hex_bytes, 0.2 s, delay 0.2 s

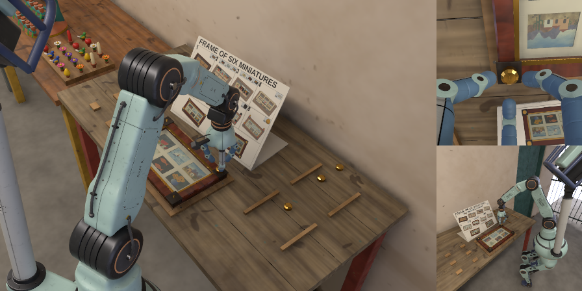R 18 991 970, -1 100 0, -8 0 100, 36, tips 0 -26 146, 22 13 146, -22 13 146. Base. Camera 1075, 1 69 72, 100 -1 0

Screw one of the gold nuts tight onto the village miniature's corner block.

8008008008008008001B98006637ED96E8D57E96968D57E6800800800
